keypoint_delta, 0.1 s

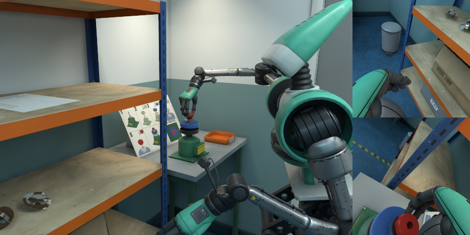R 71 340 1464, 1 100 0, -65 1 -76, 36, tips 15 23 124, 24 73 125, 6 73 125, -10 42 56, -22 42 51. L -5 494 725, -40 71 58, 71 -16 69, 96, tips 15 12 123, 21 -106 124, 4 -106 125, -13 -107 122, -28 -104 102. Base. Camera 569, 0 24 97, 100 0 0

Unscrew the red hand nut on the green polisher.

R500500500471500498528499502t501529491i498482496m500484494r500500500l501500500 L500500500 B500500500
